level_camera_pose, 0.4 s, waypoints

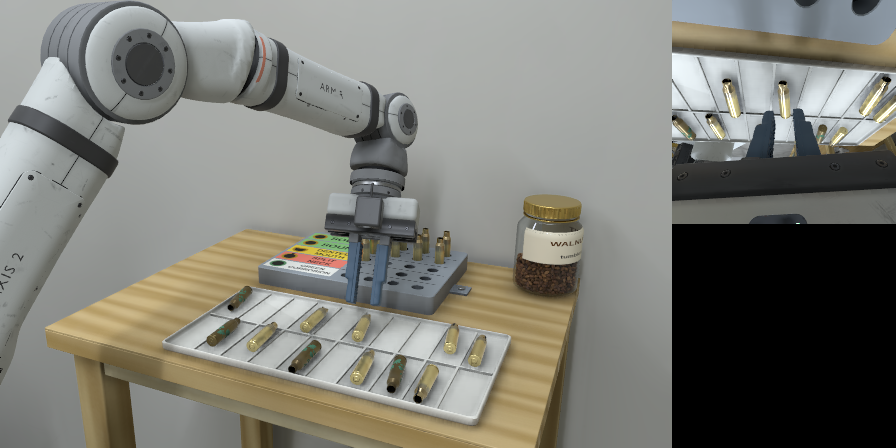R 34 306 711, -13 88 -47, 97 2 -23, 19. Camera 355, 0 29 96, 100 0 0
R508577428487588453597502477019

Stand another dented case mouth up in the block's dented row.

R508578428486582445597500475019
